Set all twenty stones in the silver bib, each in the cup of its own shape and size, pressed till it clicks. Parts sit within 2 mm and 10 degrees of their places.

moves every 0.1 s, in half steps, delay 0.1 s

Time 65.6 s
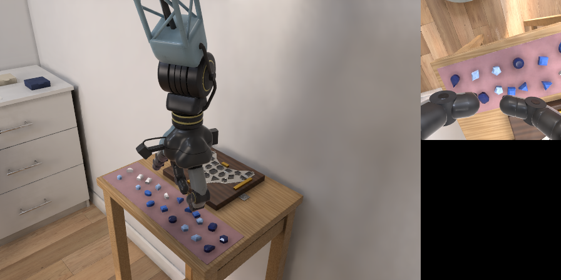C529 R490615392500600500458500591021t500476658i530625657m500520660r470625657e463448336

R523540472500510500500t500501500i500500499m500499500r500500499
R525538474500510500500t500501499i500501500m500498499r500501500
R523538472498512499500t500502500m500502501
R526540472498512499500t500502500
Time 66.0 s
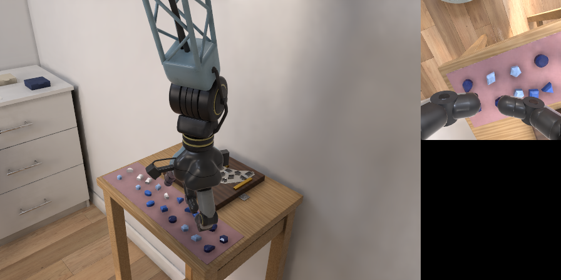C529 R495624387499600500465500594018t500477658i530624657m500517660r470624657e469452338

R525538474501510498500
R524536475501508498500m500501500
R518534479500508500500
R512526487
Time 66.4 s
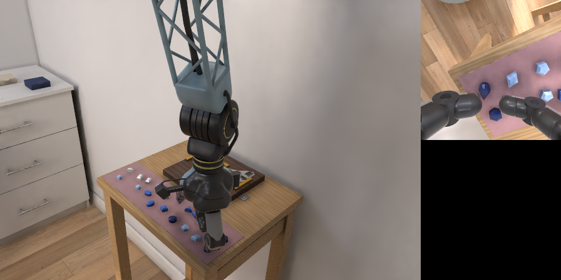C529 R501633381500600500473500596018t500478658i530624657m500519660r470624657e475458340

R506514492
R502506497
R500502500
hold
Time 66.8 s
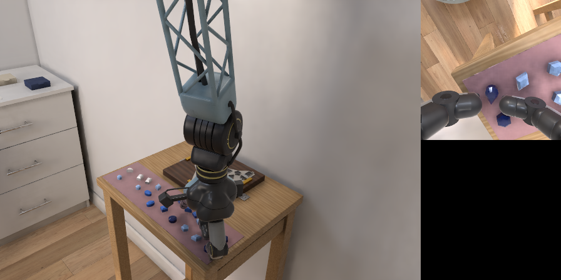C529 R502635380500600500474500596018t500478658i530624657m500519660r470624657e477460341

hold
R497504500
R496512502
R498516503
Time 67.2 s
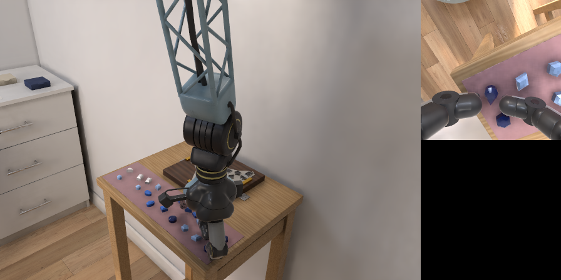C529 R501636380500600500474500596018t500478658i530624657m500519660r470624657e477460342

R499514502t500502500m500498500
R500508500t500501499i500499501m500498499r500499501
R501504498i500496504r500496504
R500502500t500499500i500501500m500500501r500501500
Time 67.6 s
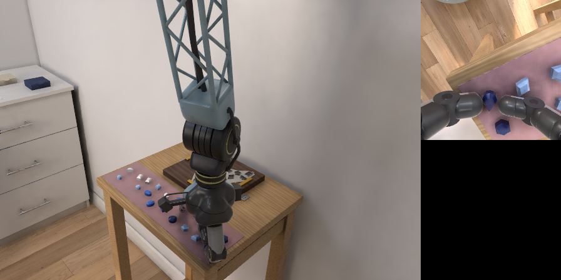C529 R501638380500600500474500596015t500479657i530624657m500518660r470624657e478462343

R500502500t500501500i500498501m500499500r500498501
Rt500501501i500502498m500499501r500502498
Rt500504501i500502498m500496500r500502498
Rt500505500m500495500
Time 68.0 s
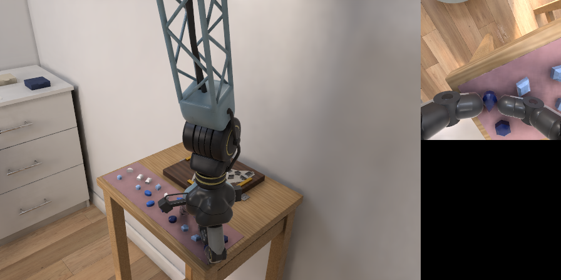C529 R501639380500600500474500596014t500480658i530621661m500517660r470621661e478462344

Rt500505500m500495500
Rt500500499m500499499
Rt500500499i500501499m500498498r500501499
Ri500499500r500499500
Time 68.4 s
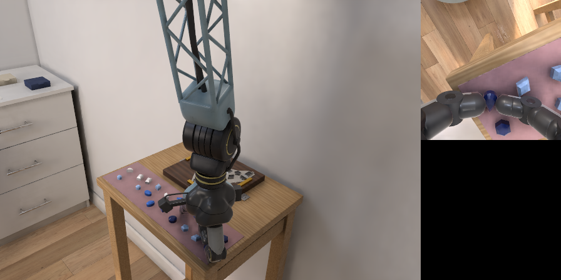C529 R501638380500600500474500596010t500482658i530622660m500515661r470622660e478462343

Rt500501499i500499501m500497499r500499501
hold
Ri500502499r500502499
R500498500
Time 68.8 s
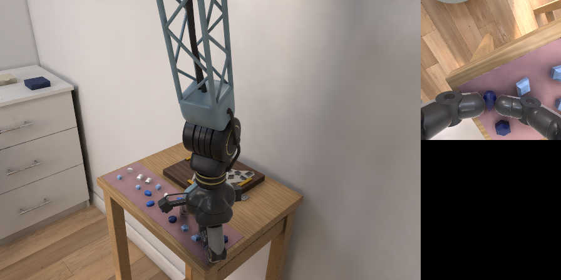C529 R501639380500600500474500596010t500481658i530619662m500514660r470619662e478462344

R500492500
R500482500i500498501m500498499r500498501
R498470506500498500500i500497502r500497502
R497462518500494500500
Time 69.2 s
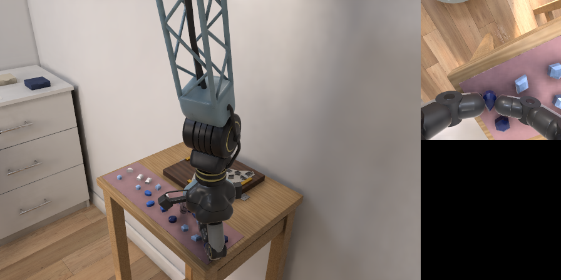C529 R501635381500600500473500596010t500481658i530617663m500514660r470617663e476460342

R493470552500488500500
R488484586500480500500
R482494620500472500500
R479498637500466500500
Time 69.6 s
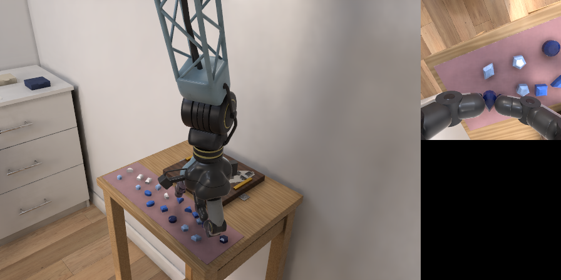C529 R499631394500600500462500593010t500481658i530617663m500514660r470617663e474459343

R478500646500464500500
R479500644500466500500
R480498630501470498500
R482498610503474500500
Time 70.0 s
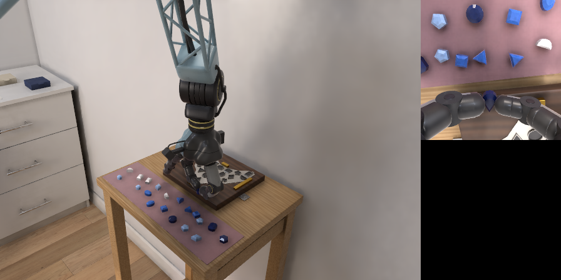C529 R495631424500600499440500580010t500481658i530617663m500514660r470617663e474468356

R489498572503482500500
R495500536501490498500
R498500513
hold
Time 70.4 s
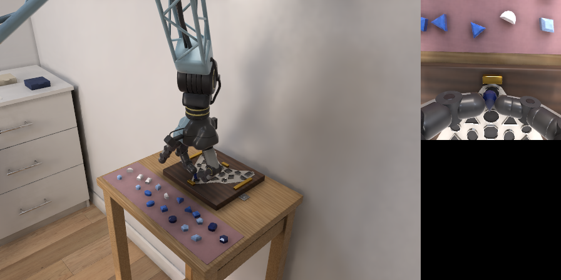C529 R493630438500600499431501572010t500481658i530617663m500514660r470617663e473474364

R501500498502500501500
hold
hold
R500504503
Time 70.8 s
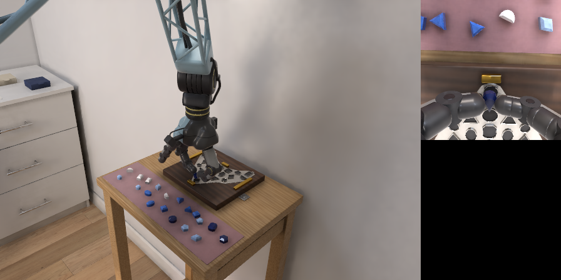C529 R493630438500600500431500572010t500481658i530617663m500514660r470617663e473474363

R500508503
R502510501
R500510500
R500508500
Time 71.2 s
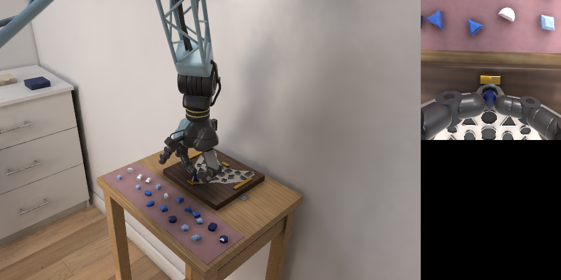C529 R493632438500600500431500572010t500481658i530617663m500514660r470617663e474476364

R500506500i500499501r500499501
R500504500t500501500m500499500
Rt500499500i500501500m500501500r500501500
Ri500500499r500500499
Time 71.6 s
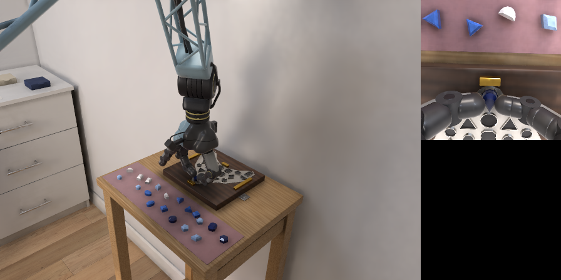C529 R493633438500600500431500572010t500481658i530616664m500514660r470616664e474476365

Rt500498500m500502500
Ri500502498m500503500r500502498
Rt500499500i500506495r500506495
Rt500501500i500506496r500506496
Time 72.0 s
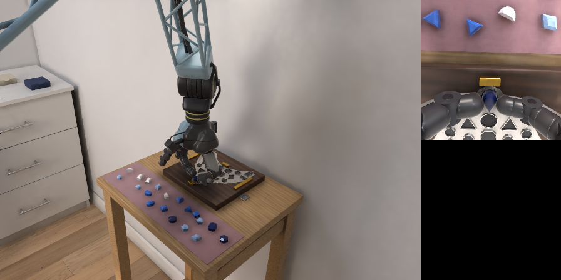C529 R493633438500600500431500572013t500480658i530618662m500517660r470618662e474476365

Rt500501500i500505496r500505496
Ri500504497r500504497
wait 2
R500496500
R501492498t500502500m500498500
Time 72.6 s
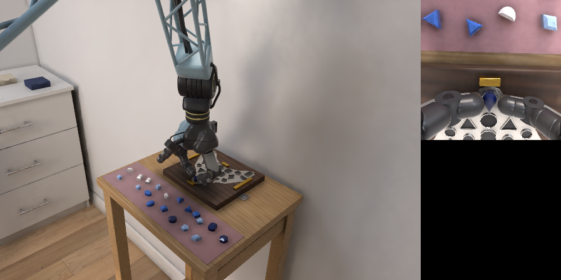C529 R493633438500600500431500572014t500481658i530625657m500518660r470625657e474476365

R501488498t500505500m500495500
R502488501
Rt500504500m500495500
Rt500504500m500495500
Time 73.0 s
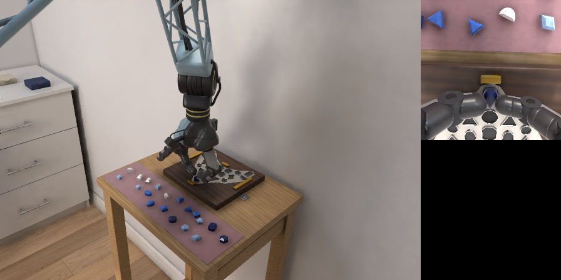C529 R493631438500600500431500572006t500484658i530625657m500513660r470625657e474475364

R500504500t500504500m500495500
R500510500t500504500m500495500
R500518500t500504500
R500522500t500500499i500498502m500498499r500498502
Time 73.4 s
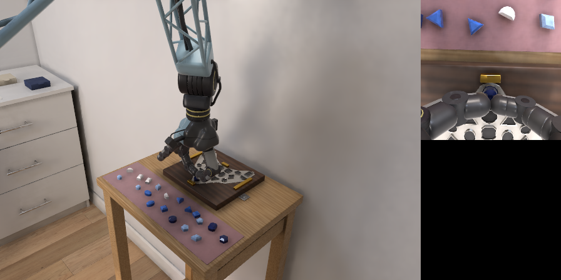C529 R493632438500600500431500572000t500488658i530625657m500509660r470625657e474476364

R500528497i500496503r500496503
R500530500i500496503r500496503
R501528498i500497503r500497503
Ri500495504r500495504
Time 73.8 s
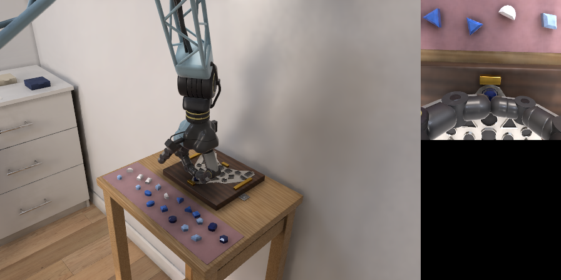C529 R493633438500600500431500572000t500488655i530621660m500508657r470621660e474476365

R501526498
hold
hold
R501518498
R498510499
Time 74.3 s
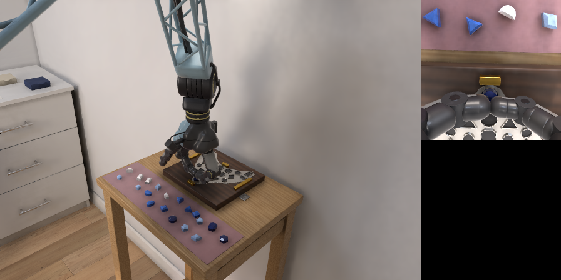C529 R493633438500600500431500572000t500488654i530616664m500508656r470616664e474477365

R493498500t500499503i500502499m500501503r500502499
R483488500500502500500t500496503i500506496m500506503r500506496
R449488504500508500500t500494502i500508494m500509502r500508494
R417490510500512500500t500494501
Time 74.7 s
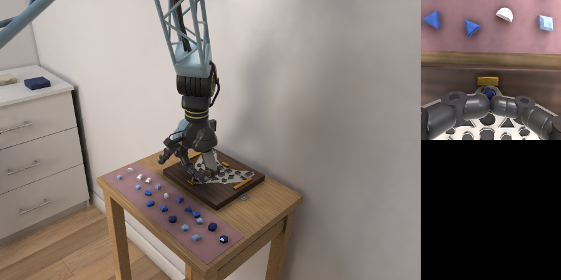C529 R492632438500600500432500573000t500486657i530619662m500510659r470619662e473475365

R386496514500514500500
R371498515500516500500m500502500
R362500514500518500500
R364504515500518500500
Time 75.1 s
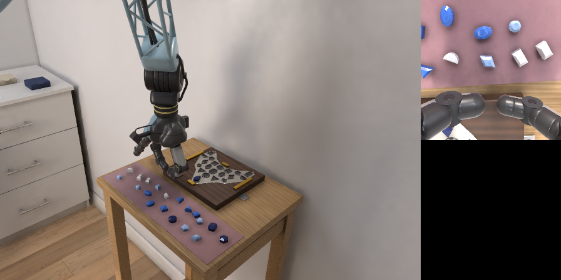C529 R470631441500600500440500580012t500481658i530624657m500517660r470624657e460470370

R376512514499516502500
R394518510499514502500
R430520507
R462514504500504500500
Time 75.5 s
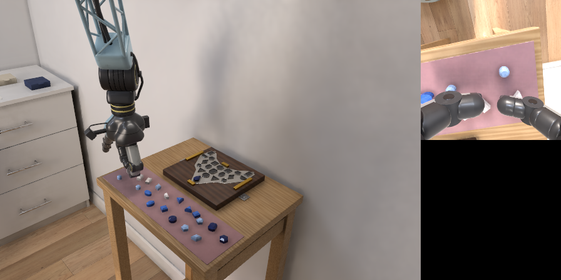C529 R443633444500600500450500587013t500481658i530624657m500517660r470624657e443468378

R487508500
hold
hold
hold
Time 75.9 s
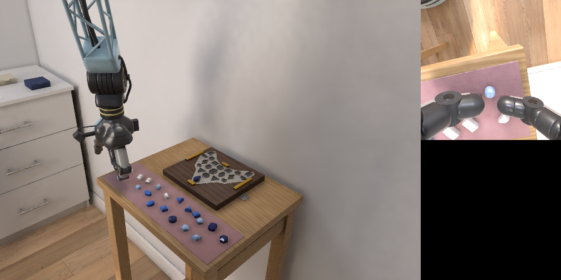C529 R438635444500600500452500588013t500481658i530624657m500517660r470624657e439469380

R500506500500498500500
R500510500
R500514500
R500514500t500502500m500498500
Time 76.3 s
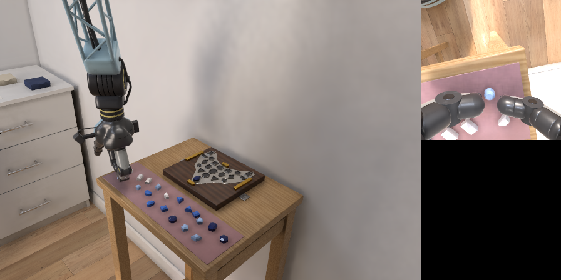C529 R438637444500600500451500587013t500481658i530624657m500517660r470624657e439470381

R500510500i500499501m500498499r500499501
R500506500i500496504r500496504
Ri500501500m500499500r500501500
Ri500498502m500499500r500498502
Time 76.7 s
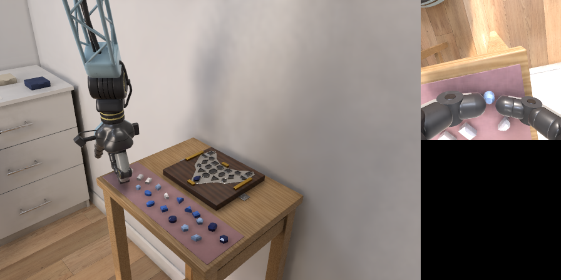C529 R438639444500600500451500587010t500482658i530623659m500515659r470623659e440471382

Ri500502498m500500501r500502498
Rt500504500m500496500
Rt500505500
Rm500495500
Rt500500499m500499500
